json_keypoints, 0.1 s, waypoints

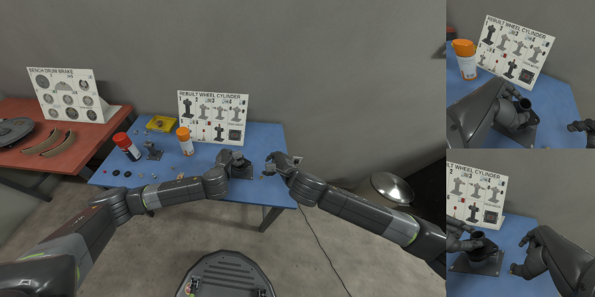R 509 -116 101, 29 39 -87, 95 -24 21, 26, tips 15 18 124, 15 75 126, 6 44 74, -10 40 66, -22 39 59. L 536 -1 103, 48 -61 -63, -79 -61 -1, 15, tips 16 -25 124, 15 -65 125, 6 -45 63, -10 -43 56, -22 -42 51. Base. Head 7 40. Camera 160 9 612, 64 9 -77, 12 -99 -2
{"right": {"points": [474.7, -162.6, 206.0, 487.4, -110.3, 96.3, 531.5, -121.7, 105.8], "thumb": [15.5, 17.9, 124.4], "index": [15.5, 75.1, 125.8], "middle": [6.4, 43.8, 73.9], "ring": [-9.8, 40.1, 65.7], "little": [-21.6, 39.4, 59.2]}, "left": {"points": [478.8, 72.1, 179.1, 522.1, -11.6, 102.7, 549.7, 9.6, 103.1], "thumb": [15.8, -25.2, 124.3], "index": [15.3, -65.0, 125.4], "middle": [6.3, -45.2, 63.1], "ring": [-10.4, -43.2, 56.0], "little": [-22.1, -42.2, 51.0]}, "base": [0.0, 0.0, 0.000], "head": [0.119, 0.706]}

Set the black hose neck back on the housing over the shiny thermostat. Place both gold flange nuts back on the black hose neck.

{"right": {"points": [488.2, -176.9, 213.1, 486.1, -139.8, 96.6, 532.0, -137.5, 105.9], "thumb": [15.4, 18.1, 124.4], "middle": [6.4, 43.8, 74.1], "ring": [-9.8, 40.1, 65.3], "little": [-21.4, 38.9, 59.3]}, "left": {"points": [478.7, 72.5, 179.3, 527.8, -6.8, 103.1, 543.7, 5.4, 103.3], "thumb": [17.8, -53.2, 114.3], "index": [19.8, -38.6, 115.1], "middle": [6.2, -44.4, 63.7], "ring": [-10.7, -42.7, 55.5], "little": [-21.7, -42.2, 51.0]}, "base": [0.0, 0.1, 0.000], "head": [0.116, 0.707]}
